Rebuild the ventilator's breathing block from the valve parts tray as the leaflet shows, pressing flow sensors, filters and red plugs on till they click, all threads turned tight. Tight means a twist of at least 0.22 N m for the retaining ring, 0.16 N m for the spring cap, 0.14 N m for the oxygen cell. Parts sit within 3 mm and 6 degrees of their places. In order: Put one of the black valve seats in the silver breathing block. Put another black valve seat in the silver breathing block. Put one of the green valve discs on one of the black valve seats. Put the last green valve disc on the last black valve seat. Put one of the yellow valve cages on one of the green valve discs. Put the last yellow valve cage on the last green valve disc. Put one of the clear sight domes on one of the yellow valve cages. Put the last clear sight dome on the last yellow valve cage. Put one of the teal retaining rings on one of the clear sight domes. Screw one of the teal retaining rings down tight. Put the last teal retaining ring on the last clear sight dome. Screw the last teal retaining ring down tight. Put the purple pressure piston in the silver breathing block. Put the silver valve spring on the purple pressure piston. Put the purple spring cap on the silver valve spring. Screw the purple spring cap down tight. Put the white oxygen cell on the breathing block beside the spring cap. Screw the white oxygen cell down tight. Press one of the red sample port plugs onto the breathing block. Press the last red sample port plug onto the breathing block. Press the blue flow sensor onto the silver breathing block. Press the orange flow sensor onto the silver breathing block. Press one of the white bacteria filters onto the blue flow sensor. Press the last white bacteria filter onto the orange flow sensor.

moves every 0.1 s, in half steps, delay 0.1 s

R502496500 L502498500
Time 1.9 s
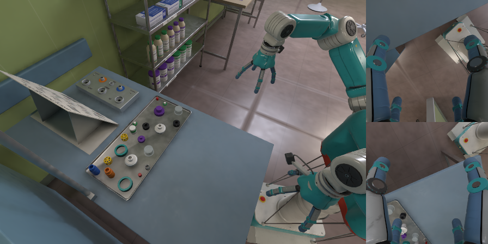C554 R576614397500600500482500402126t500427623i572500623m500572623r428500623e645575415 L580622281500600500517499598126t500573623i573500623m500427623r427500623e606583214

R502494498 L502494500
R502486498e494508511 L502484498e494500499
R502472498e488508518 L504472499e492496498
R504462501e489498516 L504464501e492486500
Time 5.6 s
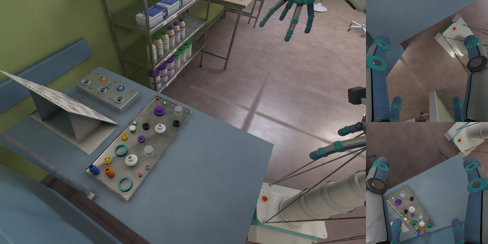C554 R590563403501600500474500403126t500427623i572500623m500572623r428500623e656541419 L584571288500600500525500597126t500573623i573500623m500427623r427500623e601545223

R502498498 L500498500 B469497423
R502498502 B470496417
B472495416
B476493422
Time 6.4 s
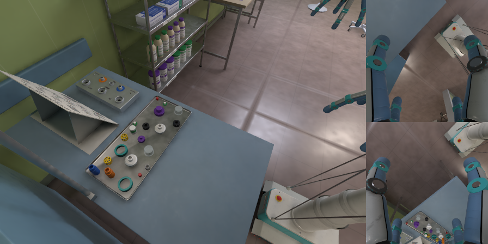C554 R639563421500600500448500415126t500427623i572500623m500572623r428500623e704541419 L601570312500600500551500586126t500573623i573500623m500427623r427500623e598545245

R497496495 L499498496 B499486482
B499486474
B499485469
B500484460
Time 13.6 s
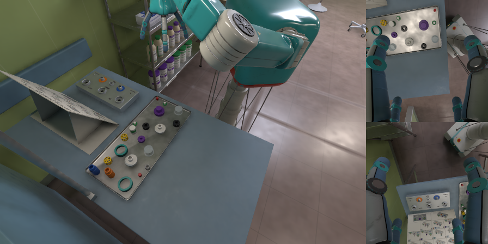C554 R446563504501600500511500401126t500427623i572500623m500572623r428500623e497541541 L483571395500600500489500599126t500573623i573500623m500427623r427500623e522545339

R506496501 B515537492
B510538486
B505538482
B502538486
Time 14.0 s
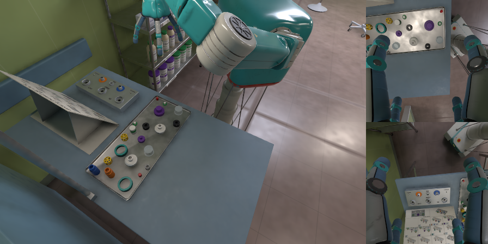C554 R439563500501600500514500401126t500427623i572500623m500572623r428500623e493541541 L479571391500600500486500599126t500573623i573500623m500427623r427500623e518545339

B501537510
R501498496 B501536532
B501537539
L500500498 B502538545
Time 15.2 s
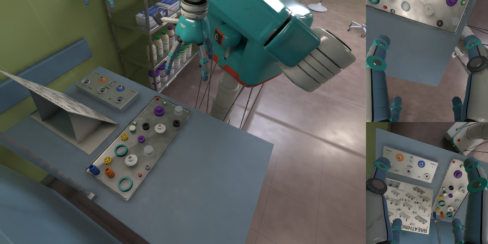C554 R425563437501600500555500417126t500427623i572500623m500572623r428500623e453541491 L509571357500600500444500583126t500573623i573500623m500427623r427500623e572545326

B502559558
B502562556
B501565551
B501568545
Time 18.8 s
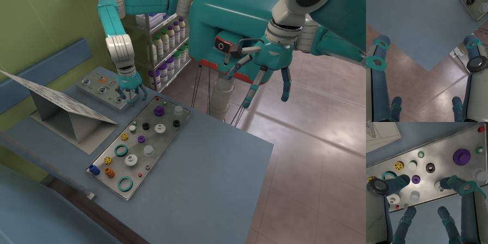C554 R453631375500600500600500495056t500463623i533500624m500533624r467500624e431570443 L546570337500600500415500553126t500573623i573500623m500427623r427500623e613545333

R521602498500478502500t500503500i498500500m500499500r501500500
R518590500500482500500t500502500
R512570502498488500500
R504542503498494500500t500501500
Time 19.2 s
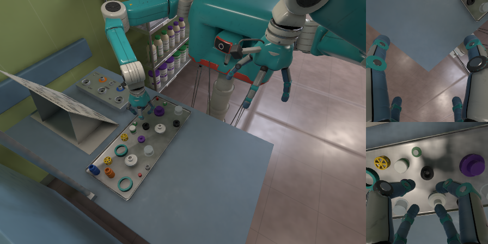C554 R457652375500600501600500510047t500469623i528500623m500529623r471500623e433581440 L546571337500600500415500553126t500573623i573500623m500427623r427500623e613545333

R502518502m500501500r499500500
Ri501500500
hold
R500496502
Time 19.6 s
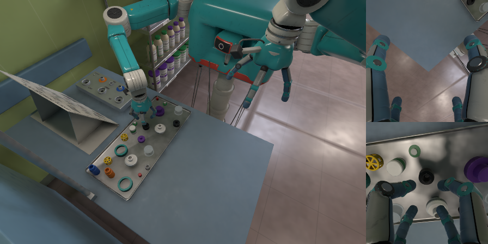C554 R457656375500600500599500511048t500470623i530500623m500530623r470500623e433583440 L546571337500600500415500553126t500573623i573500623m500427623r427500623e613545333

R497508504
R495530505 L500498502
R495548505
R495558505
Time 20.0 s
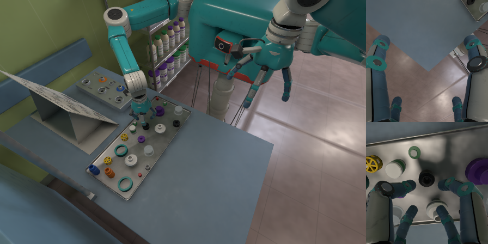C554 R456661375500600500599500511048t500469623i530500623m500530623r470500623e433586440 L546571337500600500415500553126t500573623i573500623m500427623r427500623e613545333

R495556505t500501500i497500499m500497499r503500499
R499546504t500505498i491500497m500491497r509500497
R502528502t500501499i497500499m500497499r503500499
Rt500505499i492500498m500493498r507500498
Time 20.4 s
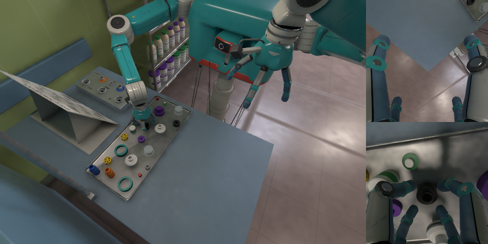C554 R455672376500600501599500512040t500472622i526500622m500526622r474500622e435592440 L546571337500600500415500553126t500573623i573500623m500427623r427500623e613545333

Rt500499501i501500501m500501501r499500501
Rt500504500i495500499m500495499r505500499
Rt500499501i504500502m500504502r496500502
hold
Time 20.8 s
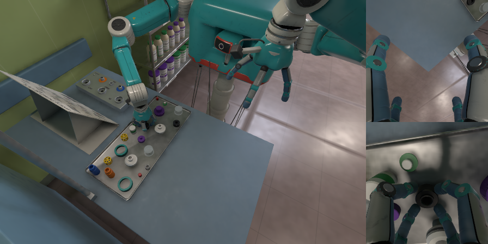C554 R455673376500600500599500512036t500474622i523500622m500523622r477500622e435592440 L546571337500600500415500553126t500573623i573500623m500427623r427500623e613545333

hold
R500494502
Ri501500500
hold
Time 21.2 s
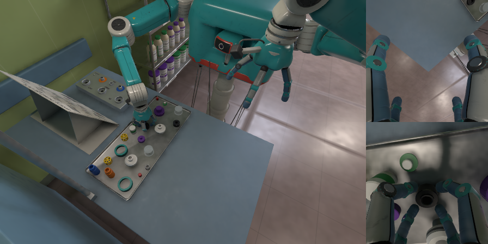C554 R455672376500600500599500512041t500473623i527500623m500527623r473500623e435592440 L546571337500600500415500553126t500573623i573500623m500427623r427500623e613545333

hold
R504500501
R504502501t500504500i495500500m500496500r505500500
Rm500495500
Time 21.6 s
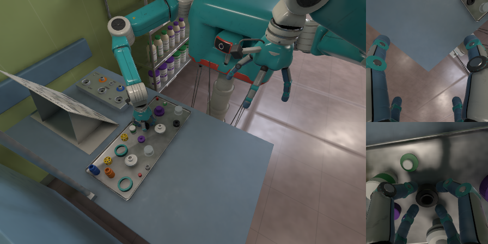C554 R456673376500600500599500512041t500473623i527500623m500527623r473500623e435592440 L546571337500600500415500553126t500573623i573500623m500427623r427500623e613545333

Rt500504500i495500500m500495500r505500500
Rt500504500i494500500m500495500r506500500
Rt500504500i494500500m500495500r506500500
Rt500501500i498500499m500499499r502500499
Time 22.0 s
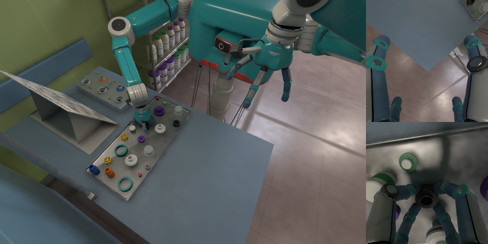C554 R456673376500600500599500512032t500477623i522500624m500523624r477500624e435592440 L546571337500600500415500553126t500573623i573500623m500427623r427500623e613545333

Rt500504498i492500496m500493497r508500496
Rt500509496i486500493m500486494r514500493
R502494502t500512494i482500491m500483492r518500491
R502468502t500511495i483500492r517500492e493478503
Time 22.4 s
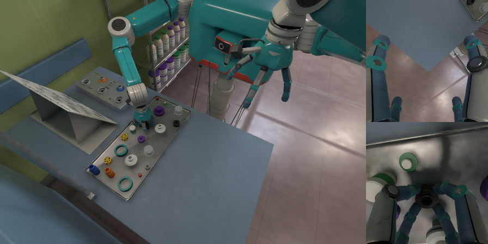C554 R456673376500600500599500512029t500478623i521500623m500521623r479500623e435592440 L546571337500600500415500553126t500573623i573500623m500427623r427500623e613545333

R497440504500502500500e489460506
R484426517500508500500
R466424534500514500500
R446442554500520500500
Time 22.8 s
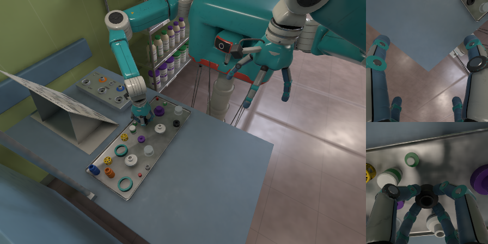C554 R453661378500600500600500507029t500479622i521500623m500521623r479500623e431583445 L546571336500600500415500553126t500573623i573500623m500427623r427500623e613545333

R431462567500524500500
R425476575500526500500
R425482575500526500500
R425484575500524500500
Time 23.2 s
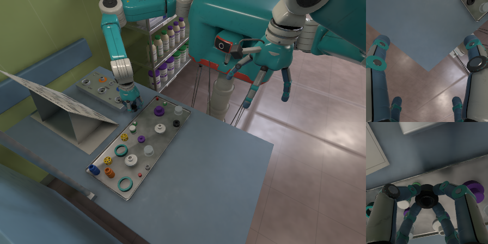C554 R438653392500600500599500489029t500479622i521500623m500521623r479500623e424578462 L546571337500600500415500553126t500573623i573500623m500427623r427500623e613545333

R425486575500526500500e487472573
R426492573502526500500
R431502567502524500500
R454522546500516500500
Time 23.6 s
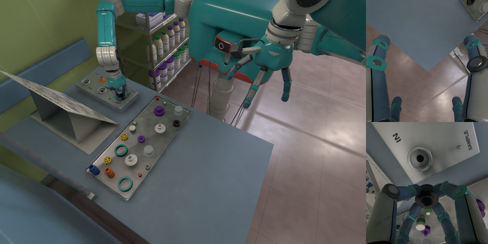C554 R422651408499600501596501471029t500479622i521500623m500521623r479500623e422573477 L546571337500600500415500553126t500573623i573500623m500427623r427500623e613545333

R477534524500508500500
R494526507
R500508502
hold
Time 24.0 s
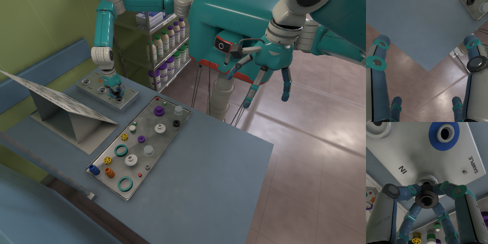C554 R417657413500600501594500465029t500479622i521500623m500521623r479500623e422575479 L546571337500600500415500553126t500573623i573500623m500427623r427500623e613545333

hold
R502500502
R502504500
R502508500
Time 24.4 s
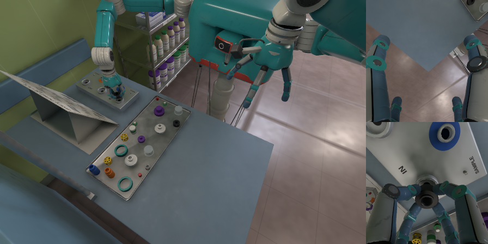C554 R417658413499600501594501465029t500479622i521500623m500521623r479500623e422576479 L546571337500600500415500553126t500573623i573500623m500427623r427500623e613545333

R500510500
R500510502
R502508502
R502506502
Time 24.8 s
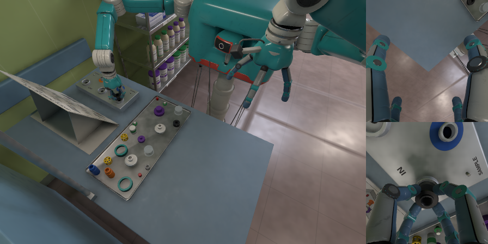C554 R417660413499600501594501465029t500479622i521500623m500521623r479500623e422577478 L546571337500600500415500553126t500573623i573500623m500427623r427500623e613545333

R500506500
R500506500
R502506500498500500500
R502504502
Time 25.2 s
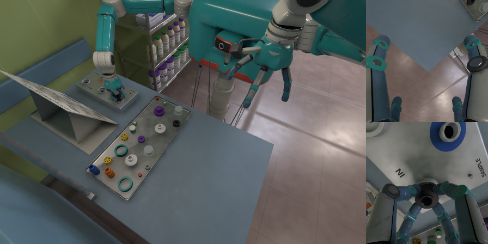C554 R417662413500600501594501465029t500479622i521500623m500521623r479500623e422578478 L546571337500600500415500553126t500573623i573500623m500427623r427500623e613545333

hold
R500500502
R500502500
R502500500
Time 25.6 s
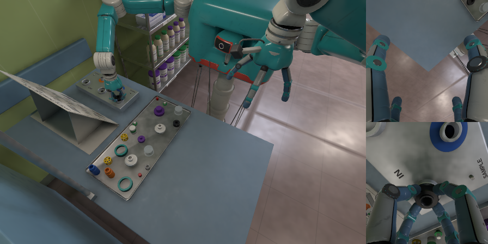C554 R417663413500600500594500465029t500479622i521500623m500521623r479500623e422578478 L546571337500600500415500553126t500573623i573500623m500427623r427500623e613545333

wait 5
R500500502
hold
hold
R502498502t500506498i491500497m500491497r509500497
Rt500501500i499500500m500499500r501500500
Rt500499500i501500500m500501500r499500500
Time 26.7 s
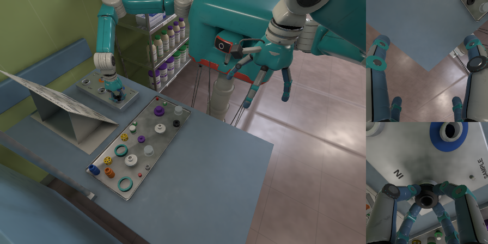C554 R417663413500600500594500465030t500478623i521500623m500521623r478500623e422578478 L546571337500600500415500553126t500573623i573500623m500427623r427500623e613545333

Rt500497500i503500500m500502500r498500500
Rt500496500i504500500m500503500r497500500
Rt500495500i506500500m500506500r494500500
hold
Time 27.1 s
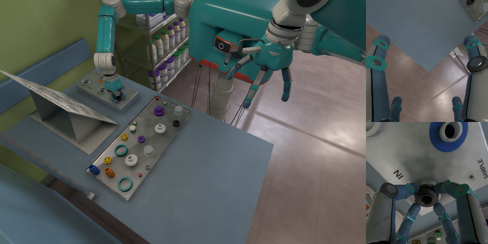C554 R417663413500600500594500465038t500474623i525500623m500525623r475500623e422578478 L546571337500600500415500553126t500573623i573500623m500427623r427500623e613545333

Ri504500500
R500492500t500499500
R502468500t500499500m500501500
R513444497500498500500t500498500i502500500m500502500r498500500
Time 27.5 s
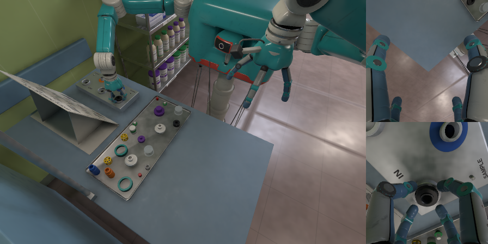C554 R417661413500600500594500465044t500472623i529500623m500529623r471500623e422577479 L546571337500600500415500553126t500573623i573500623m500427623r427500623e613545333

R544444485500490500500t500498500
R575456473500480500500
R593474464500476500500e500494461
R598488461500476500500e503498445
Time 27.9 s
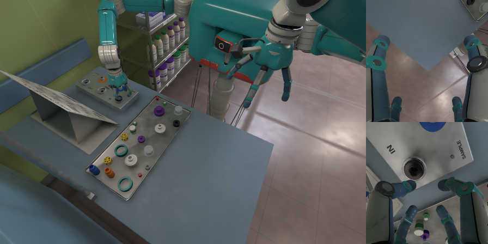C554 R431652407500600500597500477047t500470623i530500623m500530623r469500623e422574475 L546571337500600500415500553126t500573623i573500623m500427623r427500623e613545333

R598494461500476500500e505508444
R599494463500476500500
R600494461500476500500 L500496502
R597496463500476498500
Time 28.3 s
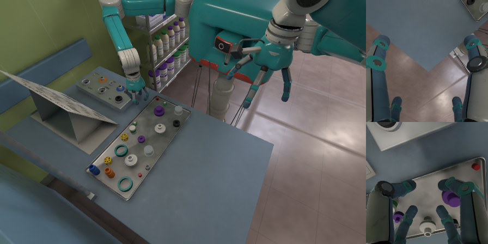C554 R453651398499600500600501495047t500470623i531500623m500530623r469500623e424577461 L546571337500600500415500553126t500573623i573500623m500427623r427500623e613545333

R597496463500476498500
R599496463500476500500
R602496462500476500500
R600498461500476500500e544510415
